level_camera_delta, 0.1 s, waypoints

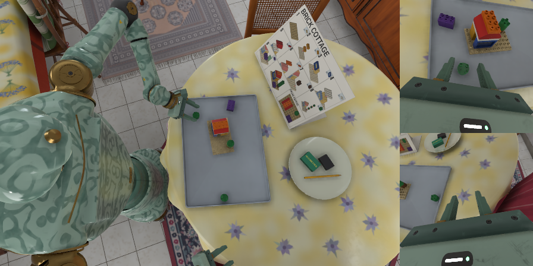R 97 882 -204, 70 64 31, 41 0 -91, 41. L -14 980 345, 73 67 -15, -19 -1 -98, 53. Base. Camera 1039, 1 97 25, 100 -1 0

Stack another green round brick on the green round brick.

R500500500500500500500 L502509501499501500500 B501500500
